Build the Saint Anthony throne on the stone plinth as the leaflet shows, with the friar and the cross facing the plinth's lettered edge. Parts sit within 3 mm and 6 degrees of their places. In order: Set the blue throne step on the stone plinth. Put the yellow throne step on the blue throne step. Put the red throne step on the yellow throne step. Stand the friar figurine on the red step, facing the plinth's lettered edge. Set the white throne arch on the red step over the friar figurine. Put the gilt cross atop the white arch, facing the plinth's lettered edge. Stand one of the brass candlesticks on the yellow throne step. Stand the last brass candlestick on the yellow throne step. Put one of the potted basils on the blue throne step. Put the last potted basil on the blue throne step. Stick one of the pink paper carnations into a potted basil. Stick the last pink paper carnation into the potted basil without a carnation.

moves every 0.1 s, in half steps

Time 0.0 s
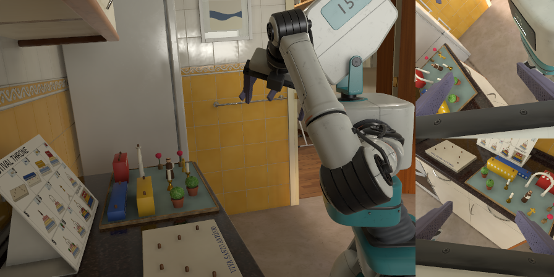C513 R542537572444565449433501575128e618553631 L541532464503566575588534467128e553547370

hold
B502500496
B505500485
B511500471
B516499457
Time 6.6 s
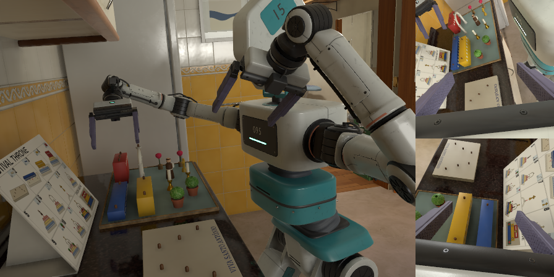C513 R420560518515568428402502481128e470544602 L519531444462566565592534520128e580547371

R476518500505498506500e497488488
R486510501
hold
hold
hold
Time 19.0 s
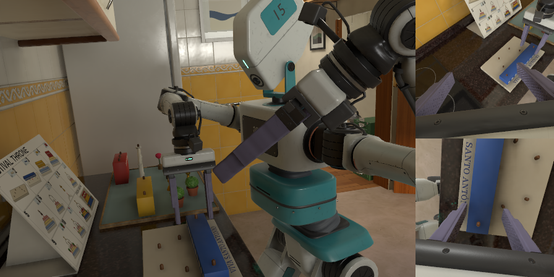C513 R484595450502599490402500480072e469529528 L510536371432564537548500588128e595551373

R453454583486500497500
R451460583479500494500
R449462583475500494500
R449464583473500494500
R449462583473498492500e499530643
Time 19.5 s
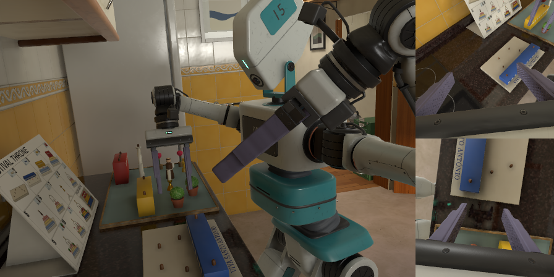C513 R471584473506595468402500480072e461531565 L510536371432564537548500588128e595551373

R447464583473500492500e513534637
R447466581471500495500e524542628
R446470583473500494500e535542621
R442478584473500492500
R440488584473500492500
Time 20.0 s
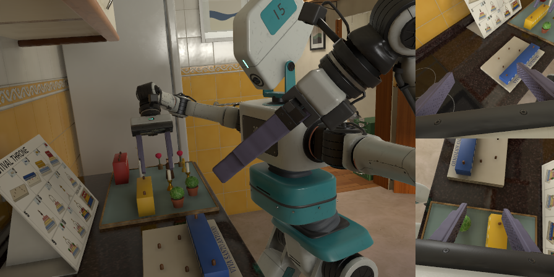C513 R455577496512582444402500480072e469542599 L510536371432564537548500588128e596551373

R439502582473500494500
R441518578473500494500
R444536571478500496500
R455544554486500497500
R473542529492500499500
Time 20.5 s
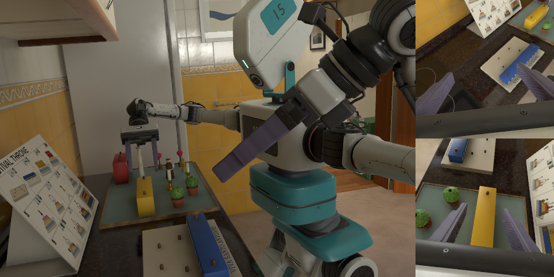C513 R442584514515568428402500480072e481554616 L510536371433564537548500588128e596551373

R489532509
hold
hold
R500500498
hold
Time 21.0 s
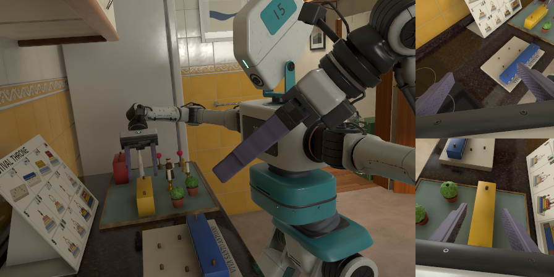C513 R441587514515568428402500480072e481555617 L510536371433564537548500588128e596551373

hold
R501516494
R503534488
R505544486
R503542486
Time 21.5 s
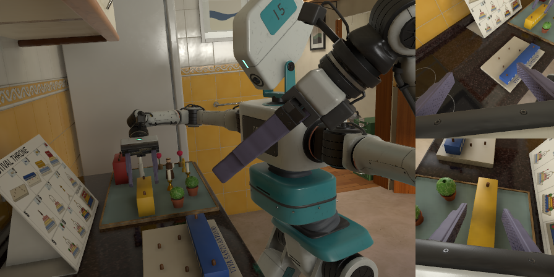C513 R441594512515568428402500480072e481556617 L510536371433564537548500588128e596551373

R503536486
R501528490
R501516494
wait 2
R500500500500500500460
R500500500500500500460
